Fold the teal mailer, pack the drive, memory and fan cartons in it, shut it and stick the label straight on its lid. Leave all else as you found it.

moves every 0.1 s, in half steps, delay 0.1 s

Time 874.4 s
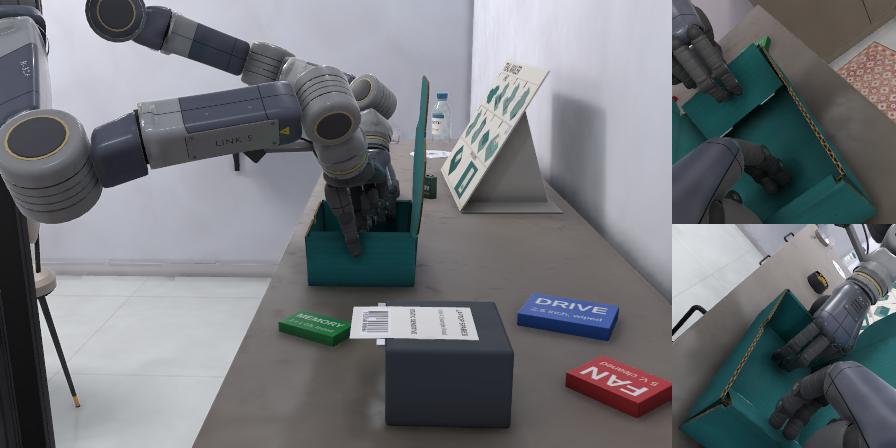C515 R504567483519598505509493599021t515529624i523565625m506565625r490542559l479541554e424532431 L507578529501600501506499600067t515494625i523413625m506412625r490460566l479461559e463517613

R496520500491496494500r500500501l500499501 Lm500497502
R496520500491498494500
R496520499492498493500
R496526500492500493500
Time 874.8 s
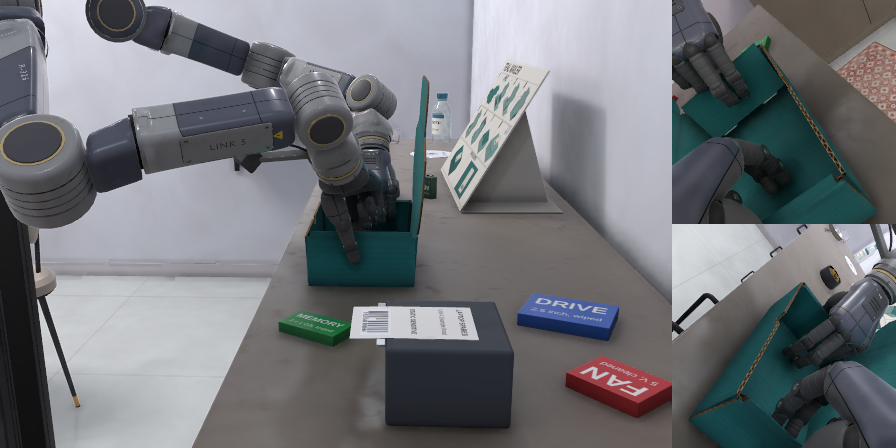C515 R503571484524597501507498600020t515530624i523565625m506565624r490541560l478540555e423533431 L507578529501600501506499600067t515494625i523413625m506412625r490460566l479461559e463517613

R497532501491502494500
R497526501e496500499 Lm500498502
R498516499498500499500
Lm500499502
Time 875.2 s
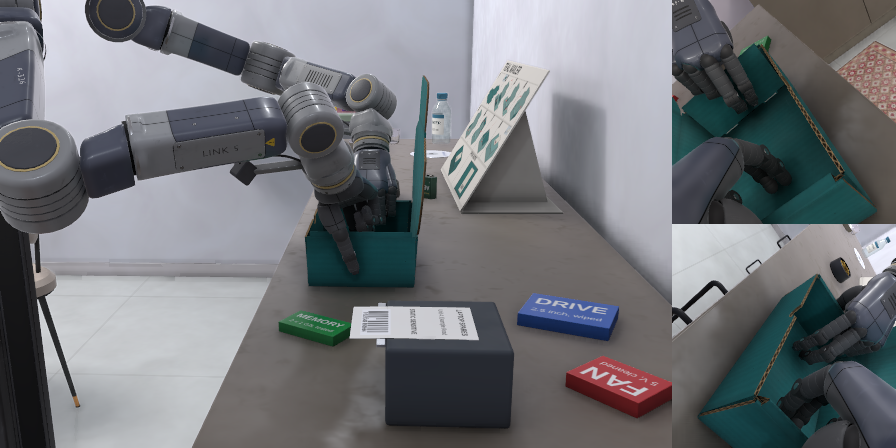C515 R503574484528596496507502600022t515529624i523566625m506566624r490542559l478540555e421535431 L507578529501600501506499600067t515494625i523413625m506411625r490460566l479461559e463517613

hold
Rt500503499
R499510497t501511496i499494498m500496499 Lm500500501
R498506495t502521493i499489497m500491497r500500501l501501499
R498502495t503526490i498486496m499489496r500500499l501501498
R498500493t503526490 L499516504
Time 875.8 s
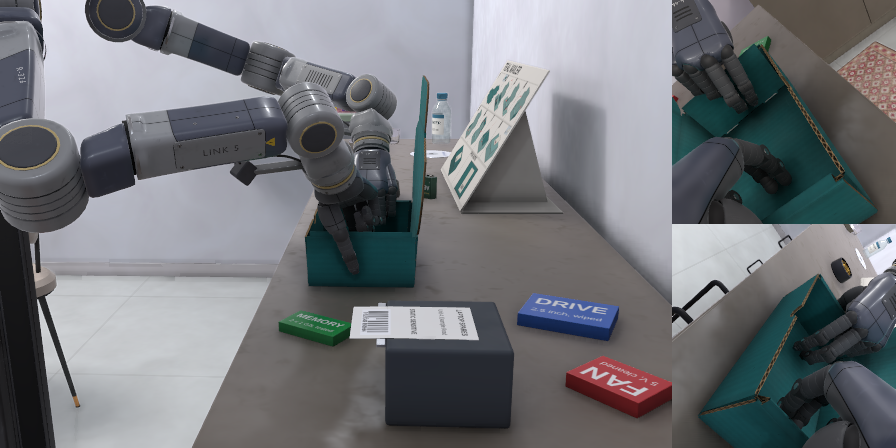C515 R503574484528596496507502600019t516530623i523565625m506564624r490542559l478540555e421534431 L507578529501600501506499600067t515494625i523413625m506411625r490460566l479461559e463517613

R498498495t503527490i499487496m499491497r500500498l500501498 Lm500500502
R498496499m500492497 Lm500500502
R500496500t502525489i499488496m500492497r500500499l500501498 Li500499500
R499494502t502525489i498489496m500492497
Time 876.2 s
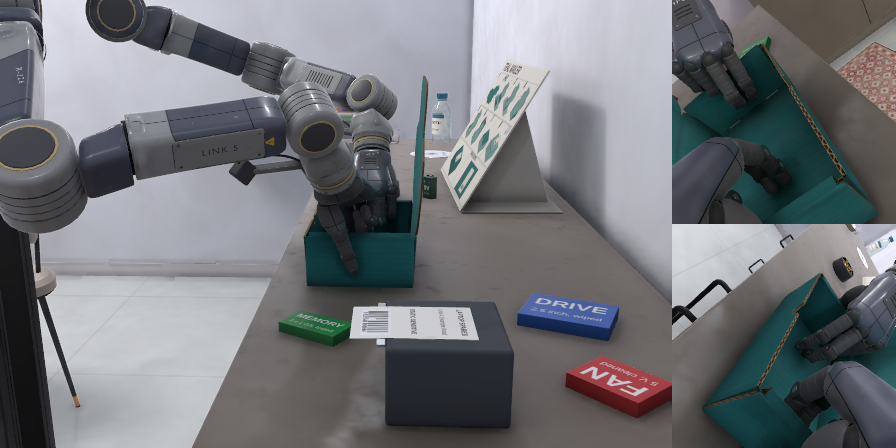C515 R503574483527596496507502600007t516536623i523559624m505558623r490543557l478542552e420534430 L507578529501600501506499600066t515494625i523413625m507413625r490460566l479461559e463517613

R499494502i498489496m500492497 Lm499499502
R499494502t501525489i498490497m500492497r500500499
Ri498490497
R499496502t501525489i498489497m499491497
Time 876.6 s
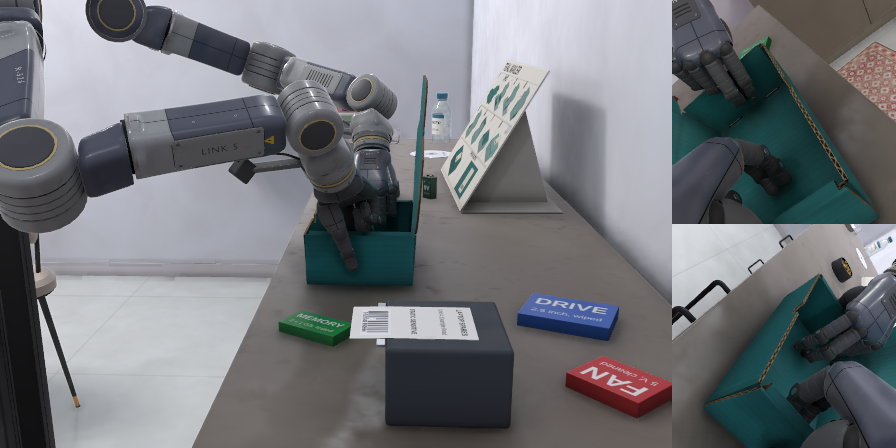C515 R503573482528596496507502600004t517537623i523556624m506556623r490543556l478542551e420534430 L507578529501600501506499600066t515494625i523413625m506413625r490460566l479461559e463517613

R500496500t501525489i498488496 Li501499500m500498502
R500496500
Lm500497502
hold
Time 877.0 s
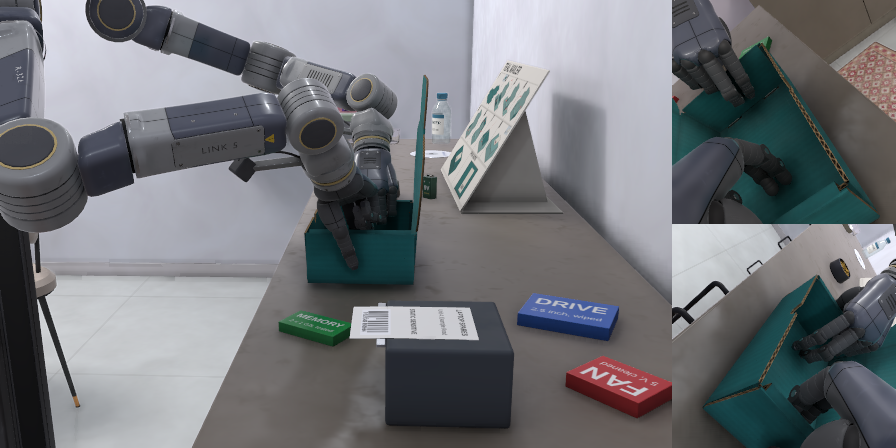C515 R503573482527596496507502600003t516538623i523557625m505557624r490543556l478542551e420534430 L508578529501600501506499600066t515494625i524412625m506414625r490460566l479461559e463517613

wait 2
Li500501500
R498496499 Lm499497502
Li499501500
hold
Rt500525489i498488495m500490495 Lm500496502
hold
Rt500524489
R500502500504500510500t499518492i499491496m500494497
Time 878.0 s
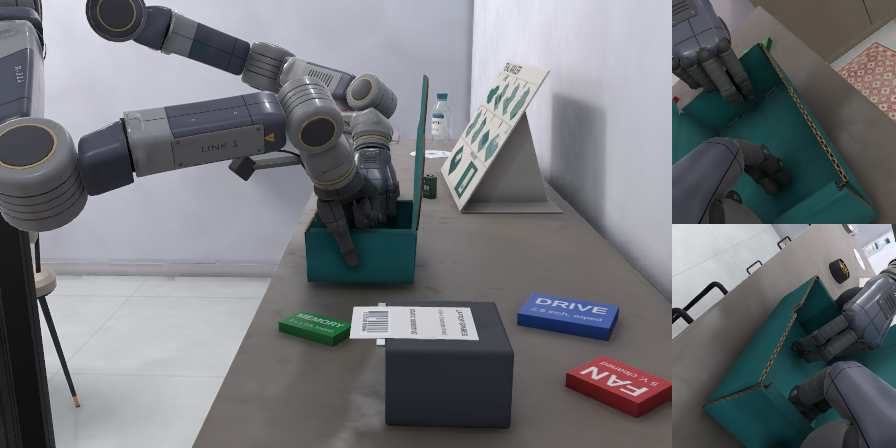C515 R503572482527596496507502600003t516538623i523557625m506557624r490543556l478542551e420534430 L508578529501600501506499600067t515494625i524412625m506413625r490460566l479461559e463517613

R503508499509500525500t498513495i499494497m500496498
R506512500510498534500t497510496i499495498m500497499
R506510500512498535500t498508497i499496499m500498499
R504518500509500527500t500507498i500499500m501500500
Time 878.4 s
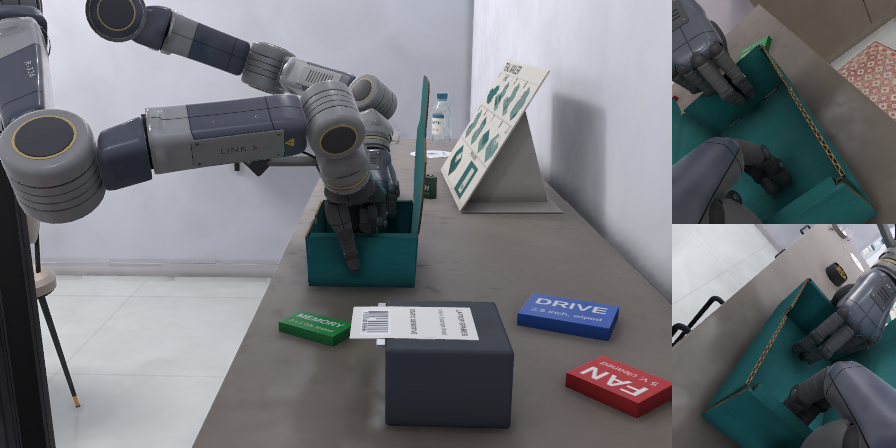C515 R503573482513599502506497600005t513536624i523556624m506556624r490544555l478542550e427531432 L508578529501600501506499600067t515494625i523413625m506412625r490460566l479461559e463517613

R503528499504500517500m500501500
R498536499t504508498
R499542497499502508500r499500502 Lm502499501
R499546497500502511500t504508498r499499503l500499501 Lm502500501
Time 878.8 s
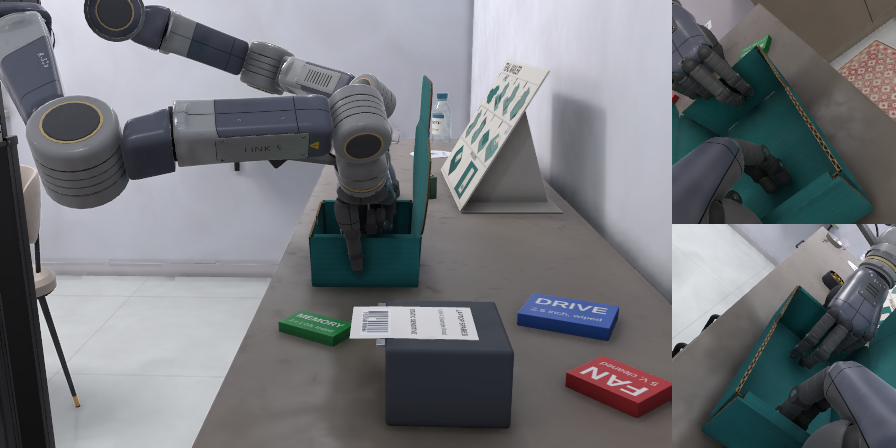C515 R504573483502600506506494600009t511532624i523556625m506557624r490543554l478542550e432529434 L508578530501600501506499600068t515494625i523413625m505410626r490460566l479461559e463517613

R499552497
R500554496t504509498r500500504l501499502 Lm502501501
R500554496499500513500r500500505 Lm502502501
Rr500500506 Lm502503501
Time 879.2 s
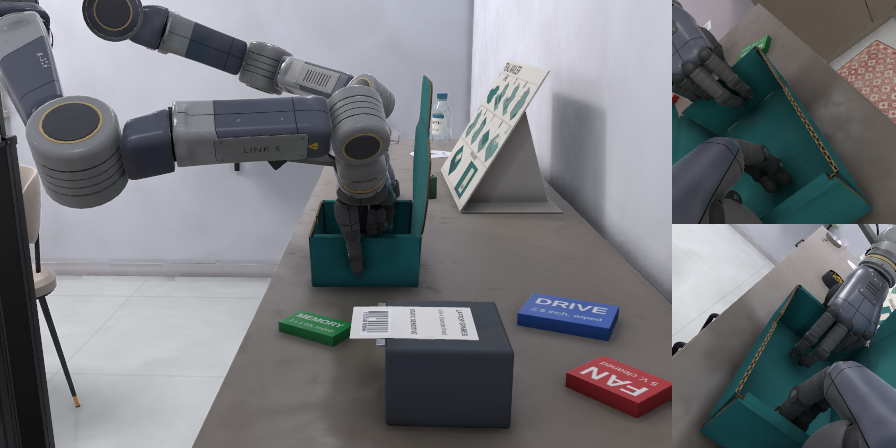C515 R504573483503600506506494600011t512530625i523555624m506557624r490542552l478541551e432529435 L507578530501600501505499600068t515494625i523413625m506410626r490460566l479461559e463517613

Rt503509498
Lm501503501
Rl501500501 Lm501503501
R507506498500500500500 L507506498500500500500m501504501
hold
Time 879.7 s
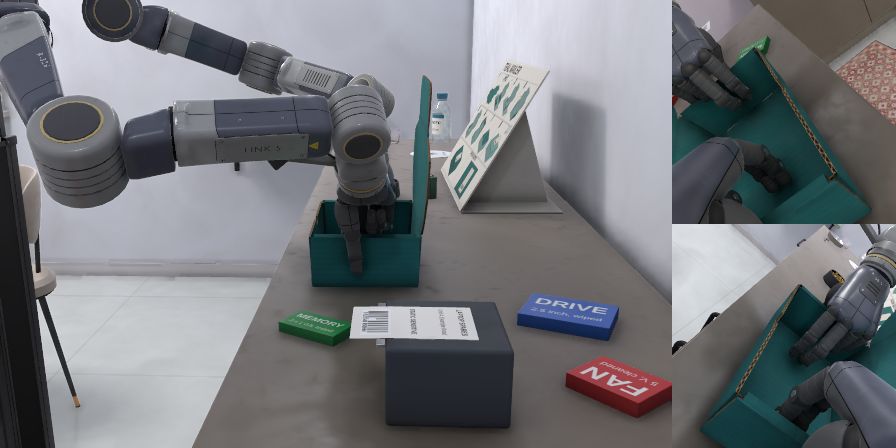C515 R504574483503600506506494600011t513530625i523555624m506557624r490542552l478541552e432529435 L507578530501600501506499600068t515494625i523413625m507411625r490460566l479461559e463517613

Lm500502500
Ri500498499 L495506502504500501500m499500500
Rt501506498 Lm499499500
R489524500501502509500t501506499r500499502 L494508504504500501500m499499500
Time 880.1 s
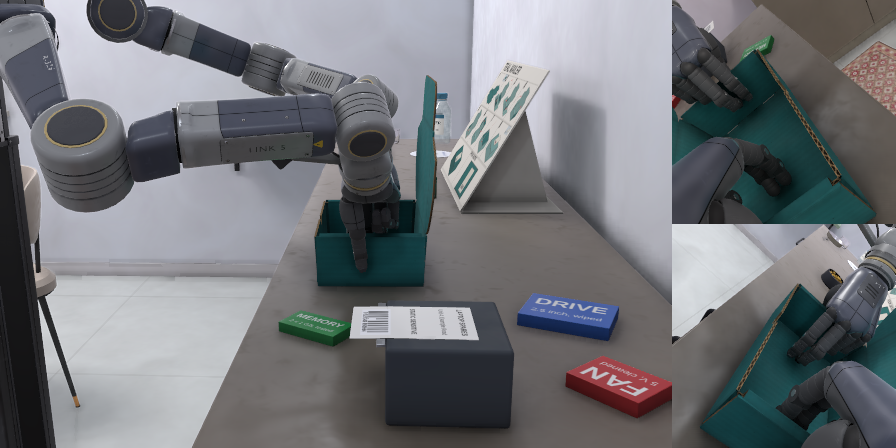C515 R506573483505600506505494600009t514533624i523556625m506557624r490543556l479541553e432530435 L508578529501600500506500600065t515494625i523413625m507415625r490460566l479461559e463517613

R484552498502502518500 L491516505507502503500m500498500
R480566496501502520500t502507498i500499500 L491520505509502504500
R481568493498502516500 Li501501500m500499501
L501520503
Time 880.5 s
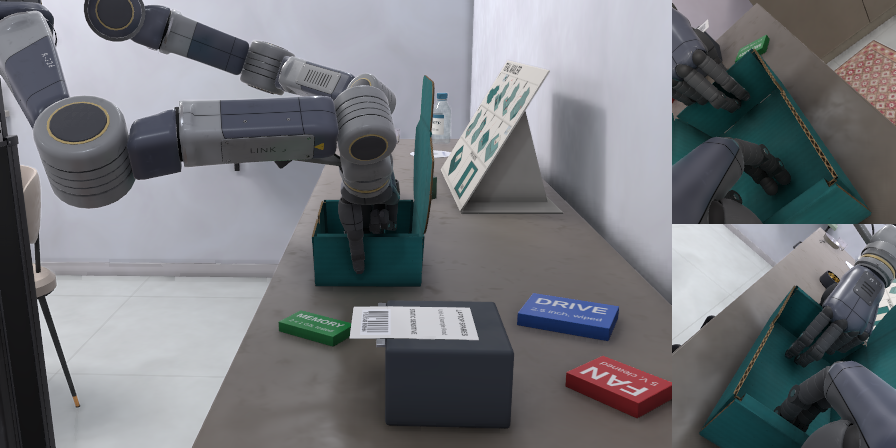C515 R504573484501600507506493600011t513530625i523555624m506557624r490542554l479541553e433529436 L507578530500600502506498600067t515494625i523411625m506413625r490460566l479461559e464517612

hold
Rt502511498
R487564489
Li500502501
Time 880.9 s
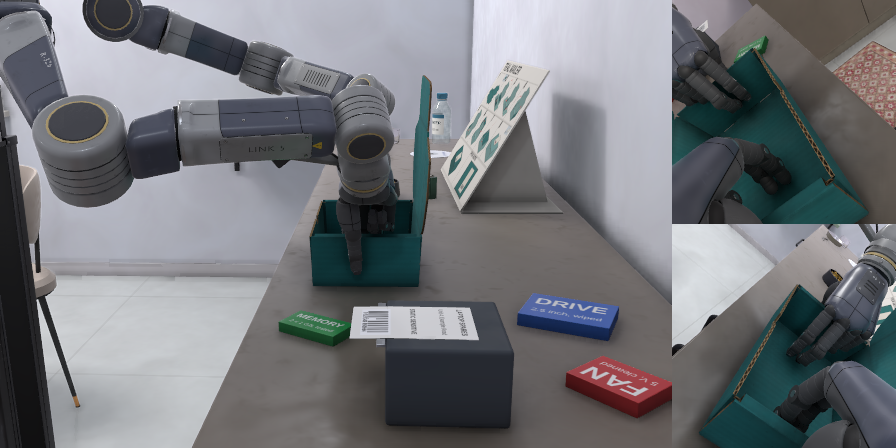C515 R504574484501600506506494600012t514529625i524555624m506557624r490542552l479541553e433530436 L506578530500600502506498600067t515494625i524412625m506412625r490460566l479461559e464517612

R506506496500500500500 L506506496500500500500m500501502
Li500503501
hold
Rt501507498 Lm500497501
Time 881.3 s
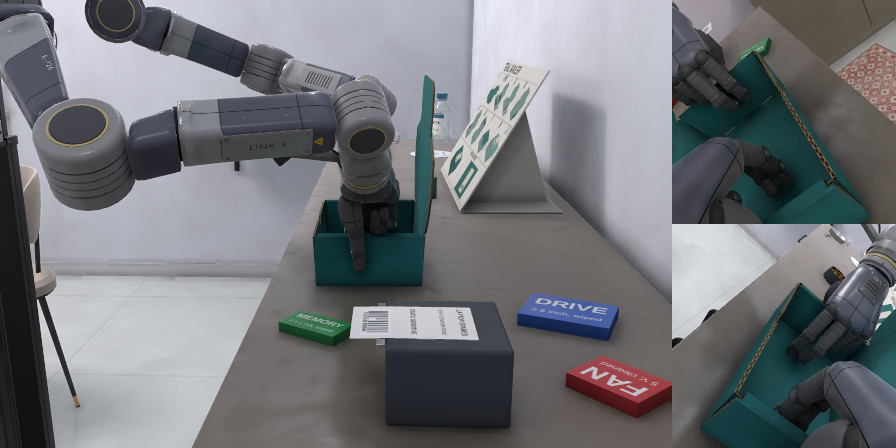C515 R506573483504600505506495600010t514532625i524556625m506557624r490542556l479541553e432530436 L507578529500600500506500600064t515494625i524415626m506416625r490460566l479461559e463518613

Li500499500m500496501
Li501498499m500495501
R489530500503500510500 L495512502506500502500
R484558498503502514500 L496520505508500501500m501495501
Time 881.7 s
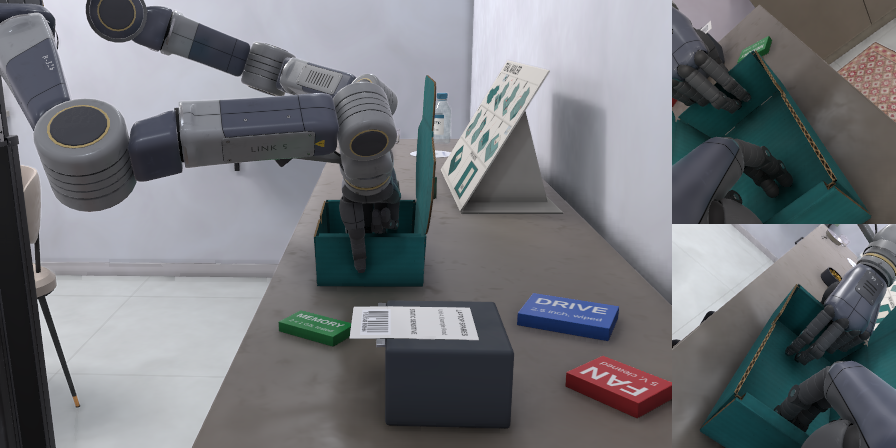C515 R505573483503600505506494600010t514532625i524556625m506557624r490542556l479541553e432530436 L507578529500600501506499600065t515494625i524414626m506415626r490460566l479461559e463517613

R481566494500502515500t502509498 L496522505i499499500m501495501
R481566493499500514500 L497524503506502502500m501496501
hold
hold
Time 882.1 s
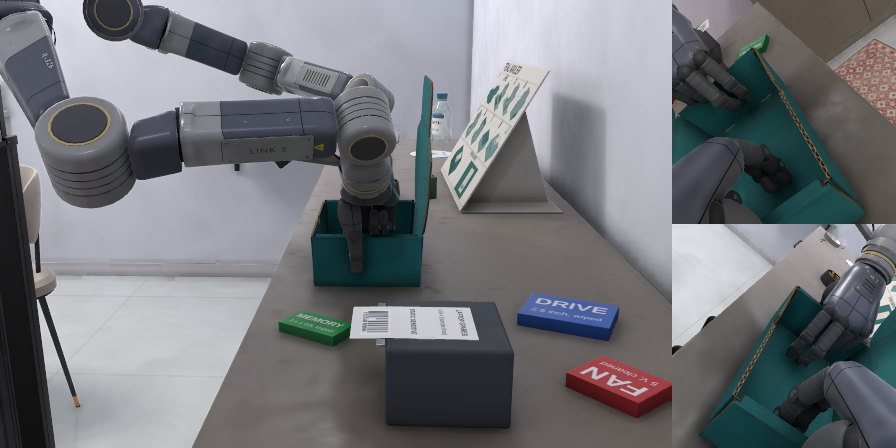C515 R504574484500600507507493600013t514528625i524555624m506557624r490542553l479541553e433530437 L507578530501600502506498600068t515494625i524412625m506411625r490460566l479461559e463517612

hold
L503522499m502499501
R491562490
R506508496500500500500 L506506496500500500500m502500502
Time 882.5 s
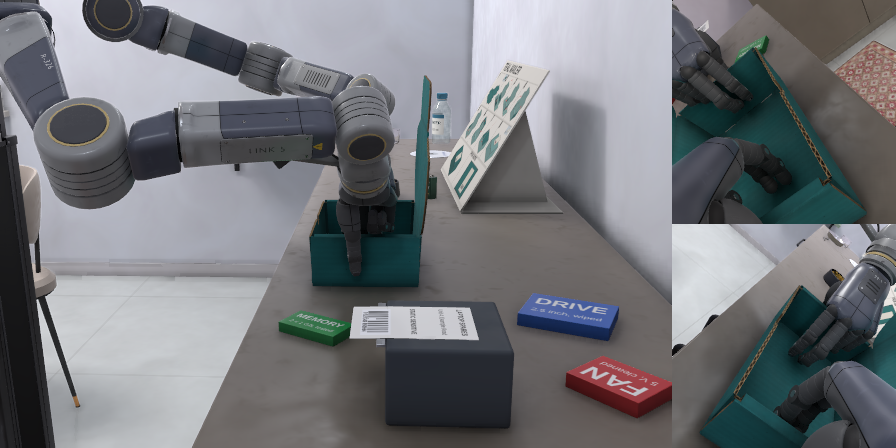C515 R504574484501600506506494600013t514528625i524555624m506557624r490542552l479541553e433530437 L507578530501600502506498600068t515494625i524412625m506411625r490460566l479461559e463518612

Li499501500
hold
Rt500508498 Lm500497501
Ri499498499 L495508502504500501500m499496501
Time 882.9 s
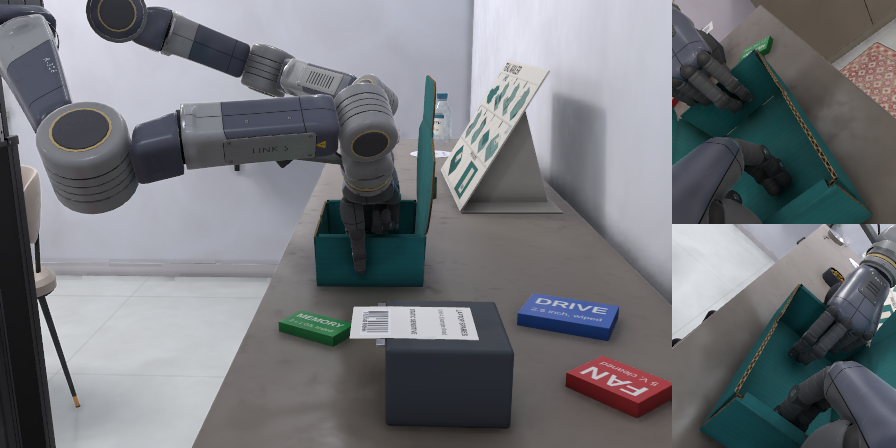C515 R506573484503600505506495600011t515531625i524556625m506557624r490542556l479541553e433531436 L508578529501600501506499600065t515494625i523413625m508414626r490460566l479461559e463518613

R494514500502500505500t501508498
R490534498503502510500 L495514502506500502500
R483560495502502516500 L493520502507500503500
R481566493500502515500t501510498i500500501 L493522502507502503500i501500500m500497500
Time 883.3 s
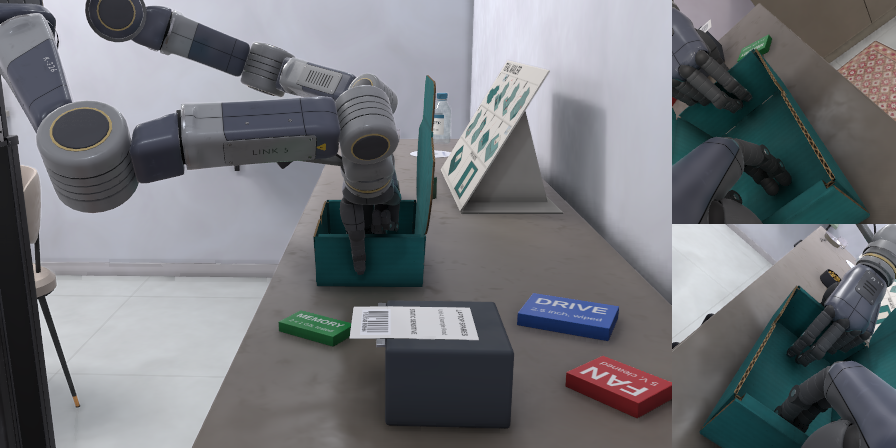C515 R505573484501600507506493600012t514529625i523555624m506557624r490543554l479541553e433531437 L508578530501600502505498600066t515494625i523413625m506413626r490460566l479461559e463518613

Ri500501500 L497524501
R488564491501502513500
hold
Lm501501502
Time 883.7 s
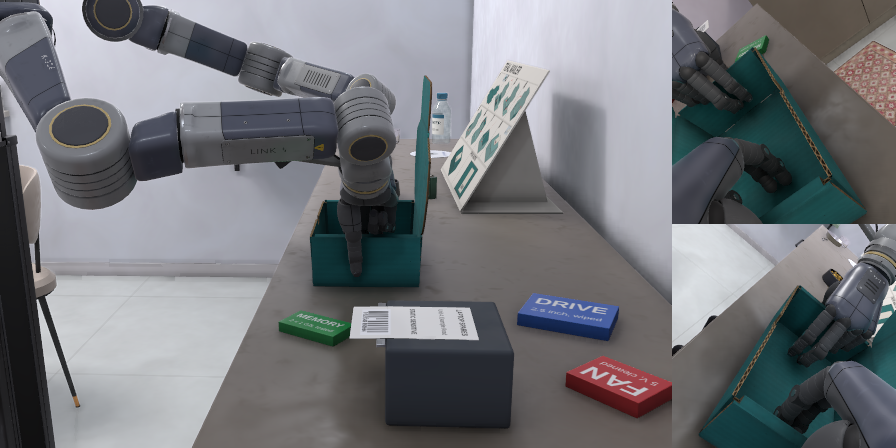C515 R504574484500600506506494600014t514527626i523556624m506557624r490542552l479541553e433531437 L507578530500600502506498600068t515494625i524413625m506410625r490460566l479461559e463518612

hold
Li500499501
R506508496502500501500 L506506496502500501500m500501502
Lm500502502
R503512499505502504500i500499500
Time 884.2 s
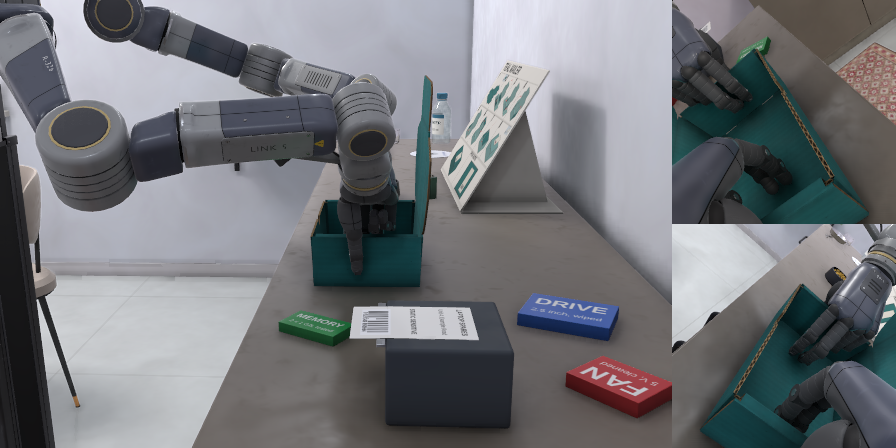C515 R505573484502600504506495600012t515530625i523557624m506557624r490542555l479541553e433531437 L508578530500600501506499600066t515494625i524412626m506414626r490460566l479461559e463518612

Rt501509498i500498500 Li500500499
L495508502502500501500m500496501
R492528499502500507500 L495512502504500501500
R484552496502502512500 L492520503506500500500m501496500
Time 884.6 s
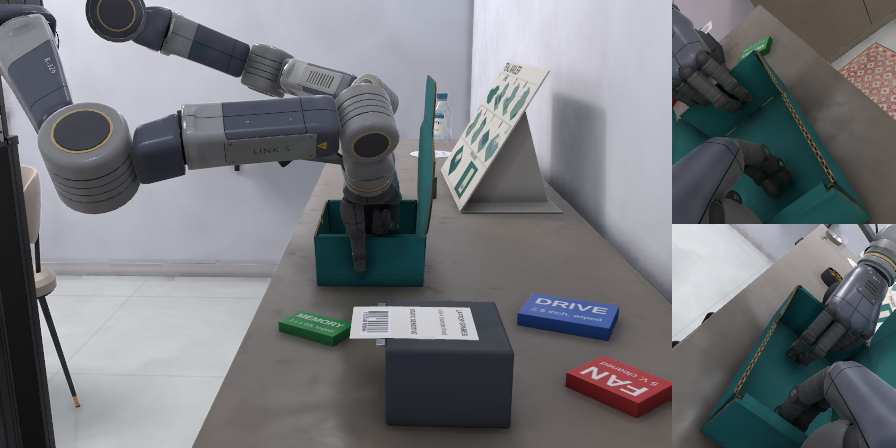C515 R505573484501600506506494600012t514530625i523556625m506557624r490543555l479541553e433531437 L508578529500600501506499600066t515494625i524412625m506414626r490460566l479461559e463518613

R481564493501502513500t501510497i500499500 L491524505
R482564491 L494522504506502502500
R487564490 L499522502i500501500
R489562489501502513500
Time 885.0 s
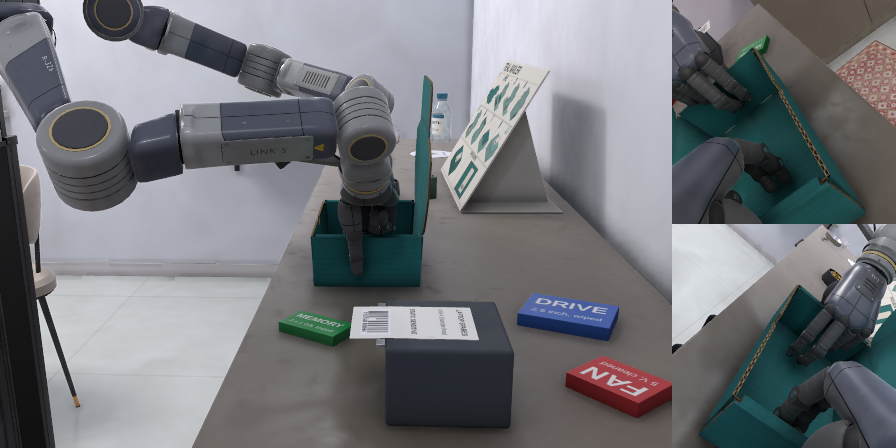C515 R504574484501600506506494600014t514527625i523555625m506557624r490542553l479541553e433531438 L507579530501600501506499600069t515494625i524411625m506410625r490460566l479461559e463518613

R489562489 Li499502501
Li499503501m501501502
hold
R506506496500500500500 L506506496500500500500m502502502
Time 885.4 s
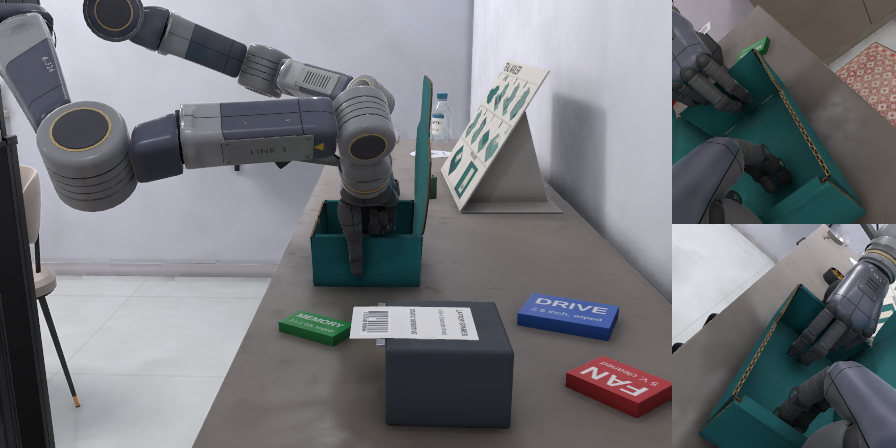C515 R504574484501600505506495600014t514527625i523555625m506557624r490542552l479541553e433531438 L507578530501600501506499600068t515494625i524412626m506411625r490460566l479461559e463518613

Li499503500
Rt501510498 L501506496504500501500i500501500
R494512500i499498499 Li500499500
Lm500496501
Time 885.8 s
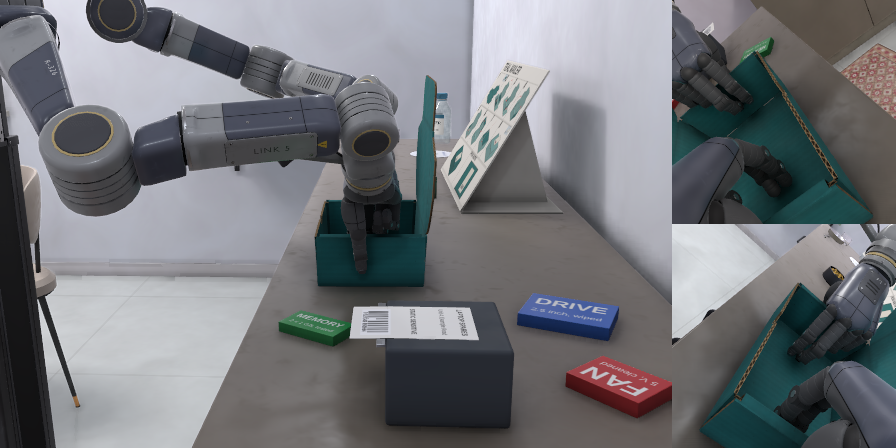C515 R506573484503600505506495600011t514530625i523556625m506557624r490542556l479541553e433532437 L508578529501600500506500600064t515494625i523414626m507415626r490460566l479461559e463519613

Lm500496500
R491532496503502510500 L497514503504502500500m500496500
R483558493505502515500 L496520505508502501500m500496500
R480566492503502514500i501500500 L496522505
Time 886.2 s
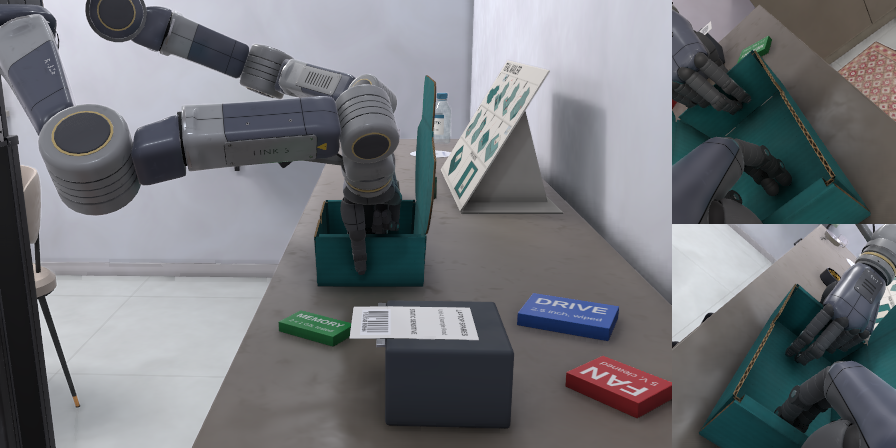C515 R505573484501600507507493600012t514529625i523555624m506557624r490543555l479541553e433532438 L507578530501600501506499600066t515494625i523412626m507413625r490460566l479461559e463519613

hold
Ri500501500 Li501503500
Rt502513497
R489562489503502514500 Li501504500m500501501
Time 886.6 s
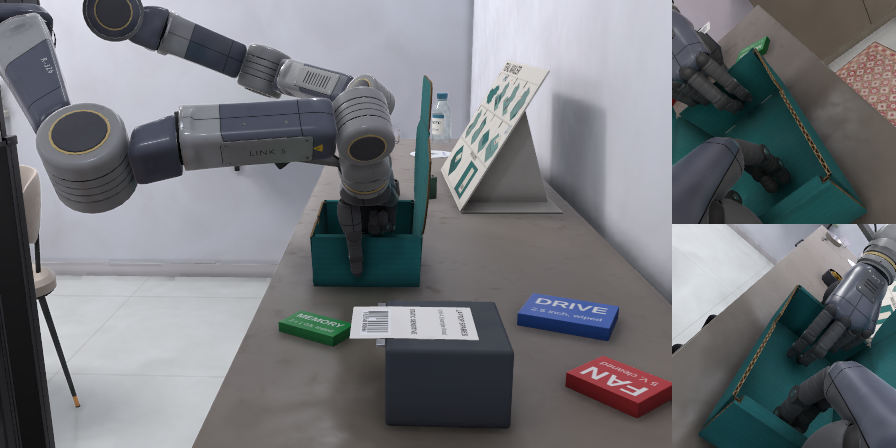C515 R504574484501600506506494600014t514527625i523555624m506557624r490542553l479541553e433532438 L507579530501600501506499600069t515494625i524411625m507411625r490460566l479461559e463519612

hold
hold
R506506496500500500500 L506506496500500500500i500504500m500501502
Li500504500m500502502
R503510499t501510498i500499500 Li500501500
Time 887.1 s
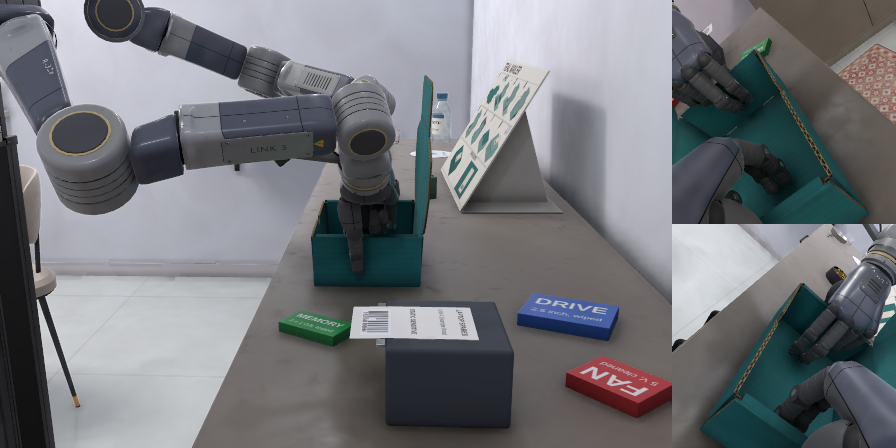C515 R505573484503600504505496600011t515531625i523557625m506557624r490542556l479541553e433532438 L508579529501600499506501600065t515494625i524414625m507414625r490460566l479461559e462519613

Ri500498499 Li500499500
Ri500497499 Li500498500m500497501
R494512498502500505500t501515496i499495499m500497499r500499503l500500501 L496508500504500501500m500497500
R497508497502500505500t503524492i498491497m500492497 L497512501m500497500
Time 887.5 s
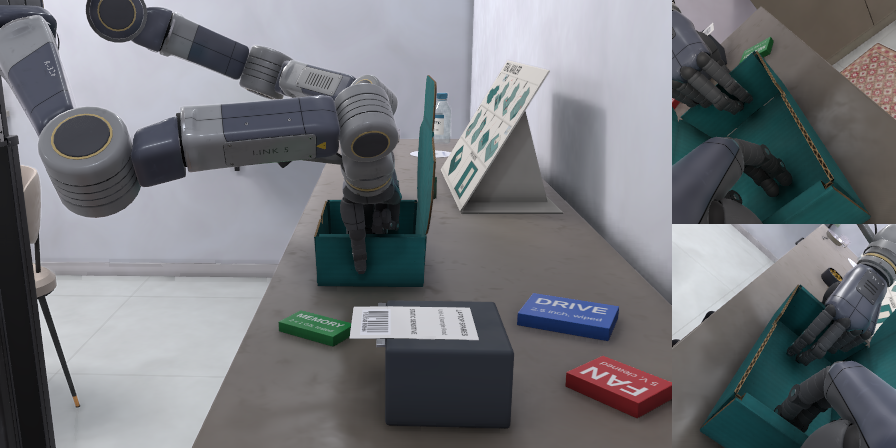C515 R506573484502600506506494600011t514530625i523556624m506557624r490543556l479541553e433532438 L508578529501600500506500600065t515494625i524413625m506414626r490460566l479461559e462519613

R500506496502500507500t504532487i498487495m500489495r500500502l500500499 L497514501m500496500
R501506492502500507500i498487494r499500500l500501498 L497516501
R501504492502500505500t505533486i498488495m499491496 L497518501
Ri498491496m499494497r500499500l500501498 Lm501497501
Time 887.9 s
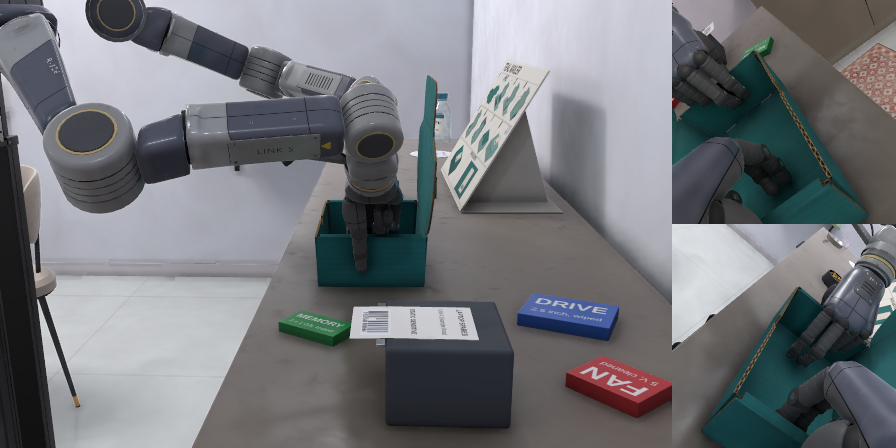C515 R506573483500600506505494600004t514532625i523551623m507552622r490544556l478541552e434531438 L508579529501600499506501600067t515494625i524412625m506413625r490460566l479461559e462519613

R500502496
hold
Lm501497502
Li499502501
R501500498 Lm501498502
